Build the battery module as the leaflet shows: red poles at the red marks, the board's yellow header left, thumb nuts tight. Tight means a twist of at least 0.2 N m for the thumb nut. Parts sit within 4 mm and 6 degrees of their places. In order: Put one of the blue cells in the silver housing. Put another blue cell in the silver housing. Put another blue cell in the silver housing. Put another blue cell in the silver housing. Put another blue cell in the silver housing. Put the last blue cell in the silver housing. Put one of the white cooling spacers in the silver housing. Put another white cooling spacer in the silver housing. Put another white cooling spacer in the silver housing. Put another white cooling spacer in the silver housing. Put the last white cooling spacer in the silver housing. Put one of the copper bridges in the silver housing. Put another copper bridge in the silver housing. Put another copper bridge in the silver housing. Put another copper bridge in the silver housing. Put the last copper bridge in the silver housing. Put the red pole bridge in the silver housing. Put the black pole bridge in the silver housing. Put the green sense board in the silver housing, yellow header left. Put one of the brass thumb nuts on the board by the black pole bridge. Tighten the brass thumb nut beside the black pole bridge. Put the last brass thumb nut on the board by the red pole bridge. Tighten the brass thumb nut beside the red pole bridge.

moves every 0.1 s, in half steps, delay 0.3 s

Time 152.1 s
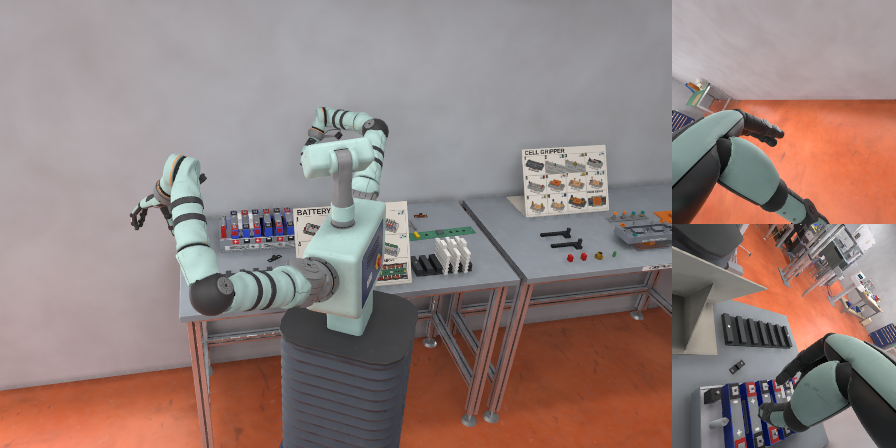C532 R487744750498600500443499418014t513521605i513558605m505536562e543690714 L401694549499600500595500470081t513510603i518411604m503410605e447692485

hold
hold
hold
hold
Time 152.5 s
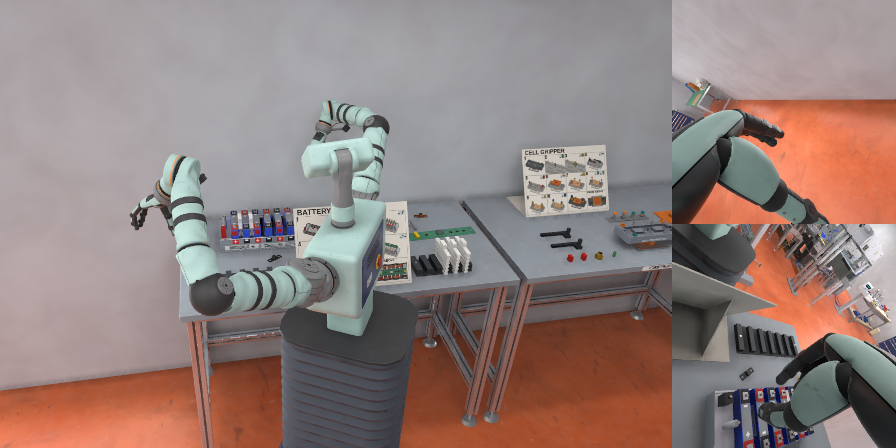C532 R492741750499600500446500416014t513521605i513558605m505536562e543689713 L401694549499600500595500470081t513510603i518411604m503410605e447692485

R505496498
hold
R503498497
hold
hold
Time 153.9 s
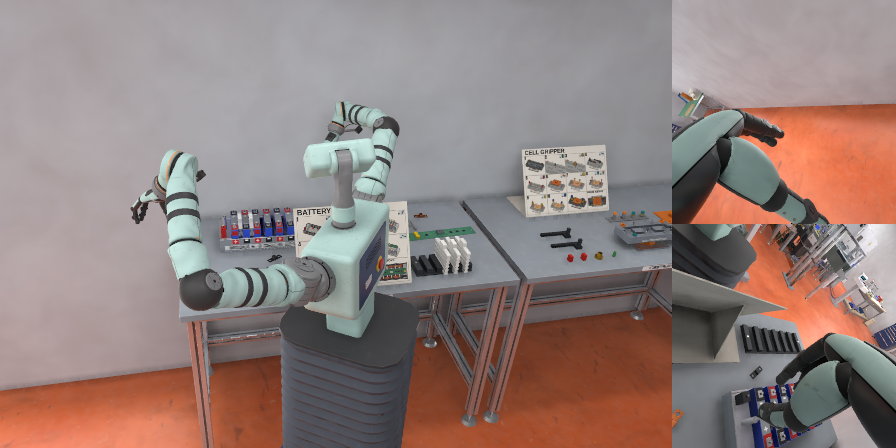C532 R510741750500600500438500422014t513521605i513558605m505536562e559689706 L398694559500600500592500461081t513510603i518411604m503410605e436692492

B491508426
B491508424
B491508424
B491508426
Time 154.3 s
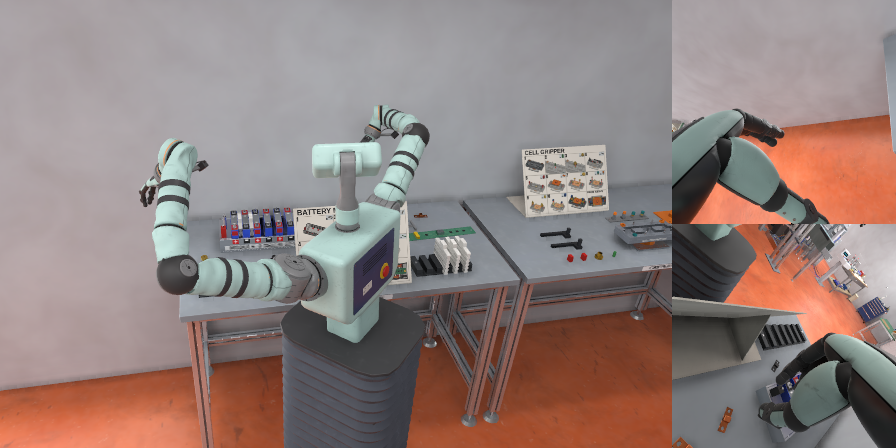C532 R545741745499600500423500436014t513521605i513558605m505536562e585689691 L397694581499600500582500443081t513510603i518411604m503410605e419692508

B492508430
B492507436
B493506443
B494505452
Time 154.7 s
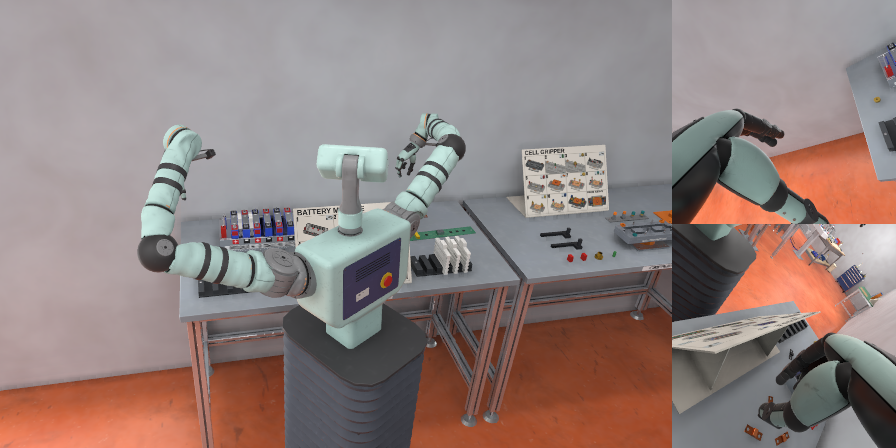C532 R582741729499600500411500455014t513521605i513558605m505536562e608689668 L400694604499600500566500425081t513510603i518411604m503410605e405692528

B495504461
B497503472
B498501483
hold
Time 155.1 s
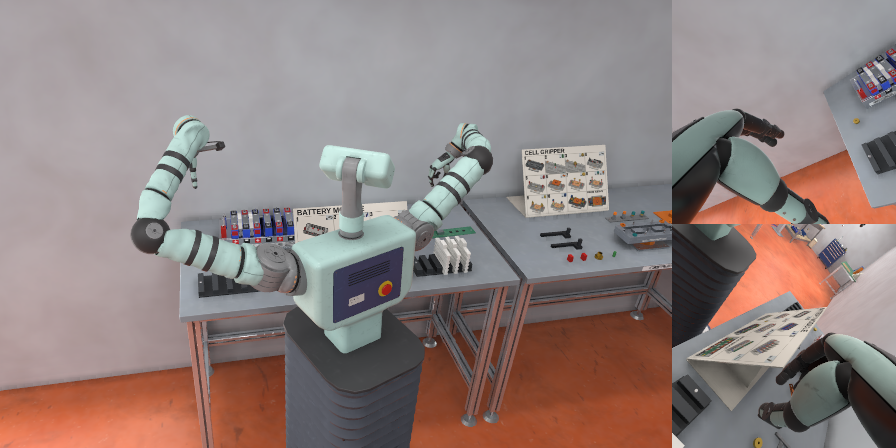C532 R606741713500600500404500471014t513521605i513558605m505536562e621689650 L406694620500600500553500415081t513510603i518411604m503410605e399692543

hold
hold
hold
hold
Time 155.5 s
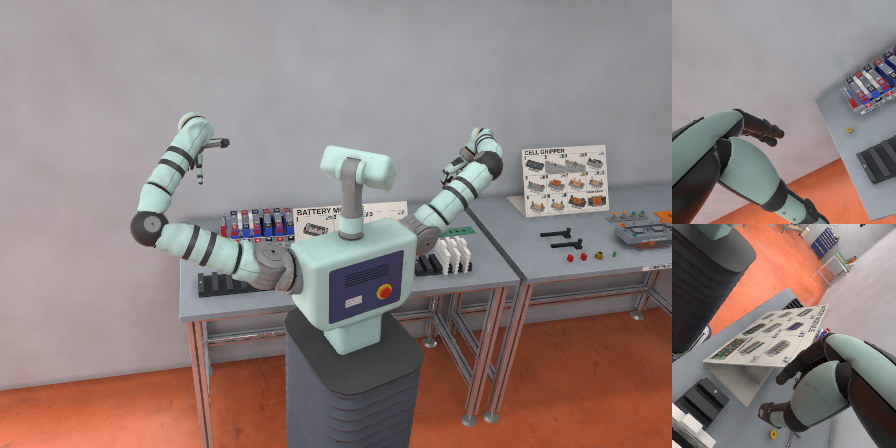C532 R612741709500600500403500475014t513521605i513558605m505536562e623689647 L408694624500600500549501413081t513510603i518411604m503410605e398692546

hold
hold
hold
hold
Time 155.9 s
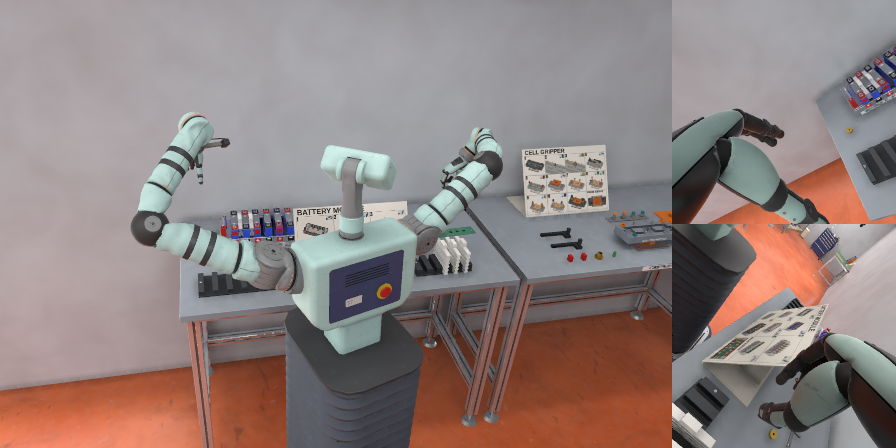C532 R612741709500600500403500475014t513521605i513558605m505536562e623689647 L408694624500600500549500413081t513510603i518411604m503410605e398692546

R495496498501500502500
R476492500500496511500
R446486502501490523500
R416474502503484538500e517534510
R385454497503476551500e521550517
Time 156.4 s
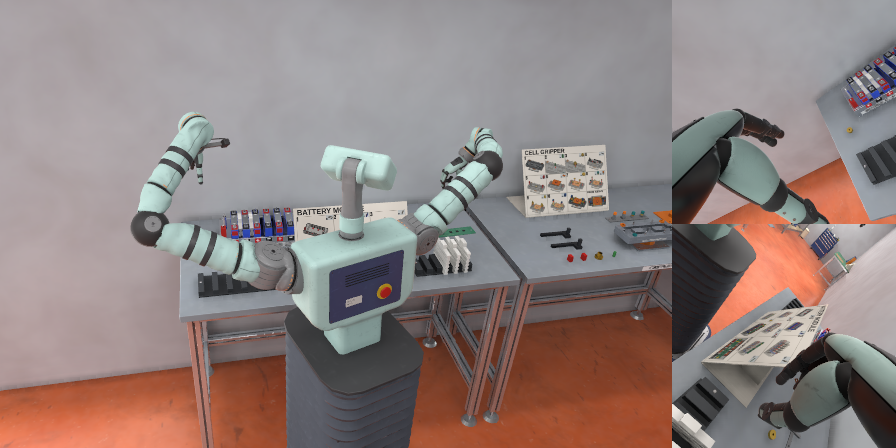C532 R611741709498600501403498475014t513521605i513558605m505536562e624690647 L408694624500600500549500413081t513510603i518411604m503410605e398692546

R363428485504468564500e517558525
R354396465505456572500
R359360437506442578500
R380332404507430582500
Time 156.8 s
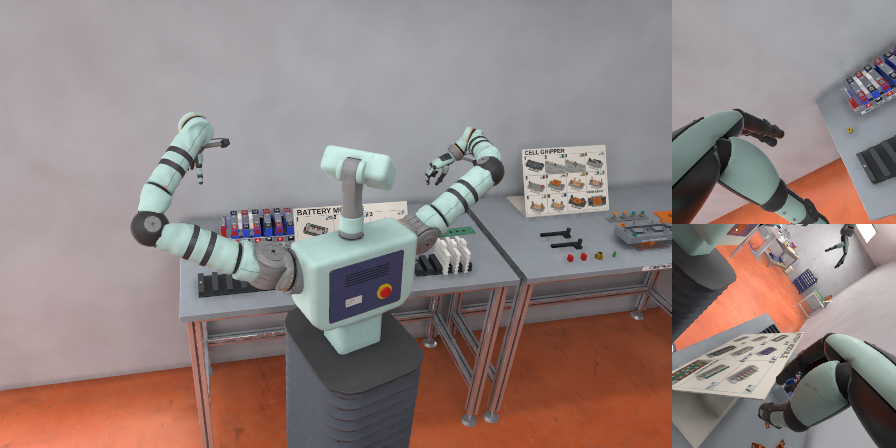C532 R588733710467594500414469460014t513521605i513558605m505536562e627699651 L408694624500600500549501413081t513510603i518411604m503410605e398692546

R419314369512416582500e457574576
R472318340519404579500e434568583
R528342320527394573500e409554586
R581382321539390564500e386534584
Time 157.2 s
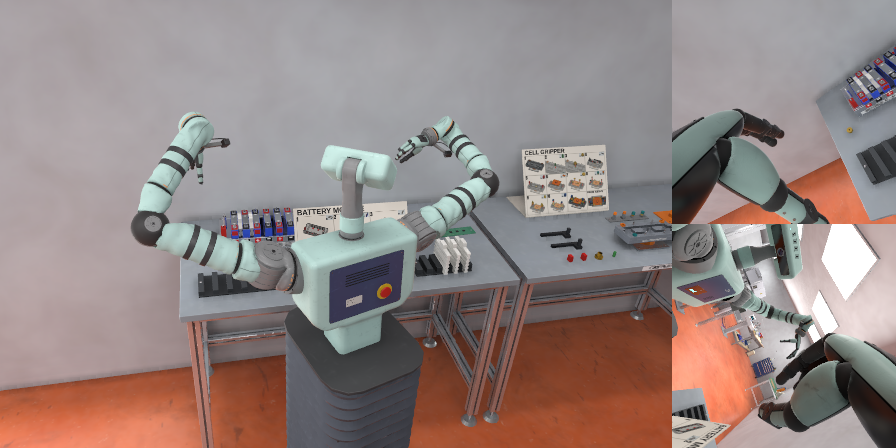C532 R559700693425562477470438428014t513521605i513558605m505536562e623715664 L408694624499600500549500413081t513510603i518411604m503410605e398692546

R621430341549388557500e363506577
R640486376562390552500e345482565
R639530422570396546500e336456545
R617560473575404542500e335440522
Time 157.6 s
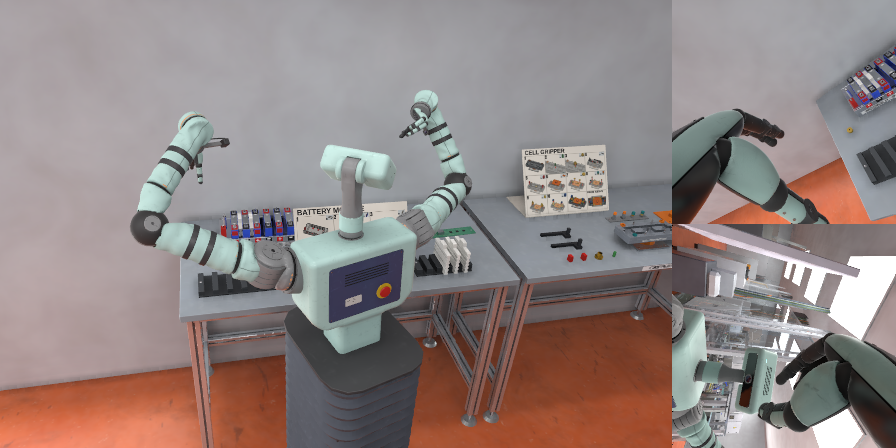C532 R568669654438539432559466427014t513521605i513558605m505536562e600721682 L408694624499600500549500413081t513510603i518411604m503410605e398691545

R583570514577414541500e341420495
R546572541576424539500e353414472
R513560555571436537500e367418455
R485546561563446536500e385422441
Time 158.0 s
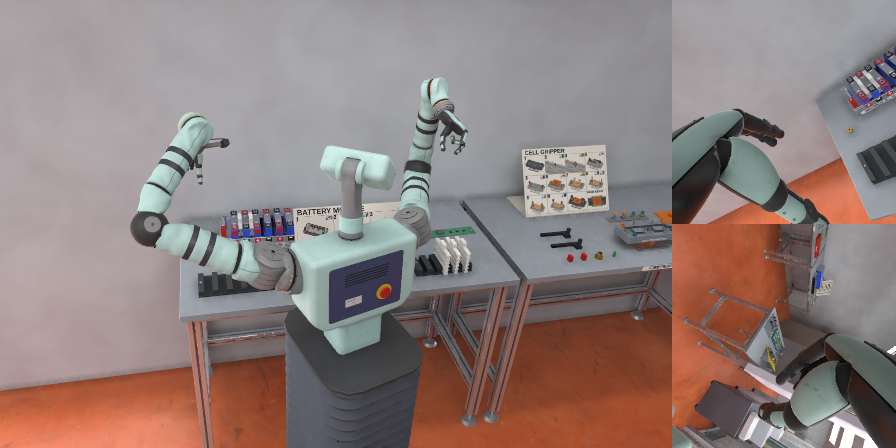C532 R597679641477566429597520487014t513521605i513558605m505536562e565708688 L407694624500600500549500413081t513510603i518411604m503410605e398692546

R466530558556454534500e401430434
R458516549548462529500e421440434
R458506538536472523500e440454441
R465500526528480519500e459468455
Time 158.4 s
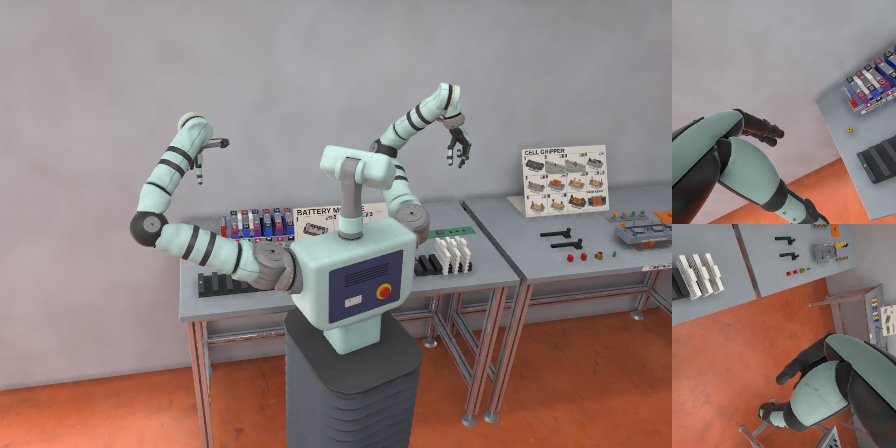C532 R598692654480590460581538545014t513521605i513558605m505536562e540691676 L407694624500600500549500413081t513510603i518411604m503410605e398692546

R478498514518486512500e473480468
R492498506
hold
R504498500501500502500
